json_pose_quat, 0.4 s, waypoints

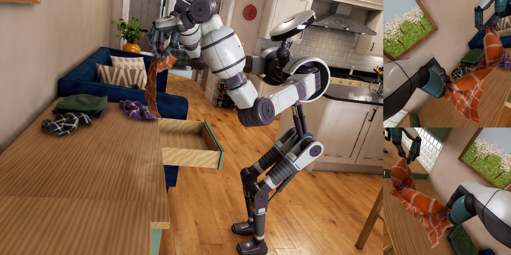R 834 53 1291, 19 13 -97, 81 54 23, 0, tips 21 50 152, 25 69 153, 5 65 155. L 834 366 1288, 18 -13 -98, -82 52 -22, 0, tips 21 -46 153, 30 -63 155, 4 -58 153. Base. Camera 911 1529 1436, -20 -91 -35, -98 15 15
{"right": {"position": [0.834, 0.053, 1.291], "rotation": [0.055, 0.469, 0.875, 0.104], "gripper": 0.000, "thumb": [0.021, 0.050, 0.152], "index": [0.025, 0.069, 0.153], "middle": [0.005, 0.065, 0.155]}, "left": {"position": [0.834, 0.366, 1.288], "rotation": [0.049, -0.479, 0.871, -0.100], "gripper": 0.000, "thumb": [0.021, -0.046, 0.153], "index": [0.030, -0.063, 0.155], "middle": [0.004, -0.058, 0.153]}, "base": [0.000, 0.000, 0.000]}

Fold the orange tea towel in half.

{"right": {"position": [0.825, 0.065, 1.344], "rotation": [0.061, 0.453, 0.882, 0.117], "thumb": [0.026, 0.083, 0.136], "index": [0.029, 0.048, 0.144], "middle": [0.007, 0.052, 0.148]}, "left": {"position": [0.823, 0.379, 1.343], "rotation": [0.057, -0.464, 0.876, -0.115], "thumb": [0.027, -0.084, 0.136], "index": [0.028, -0.036, 0.141], "middle": [0.008, -0.048, 0.147]}}
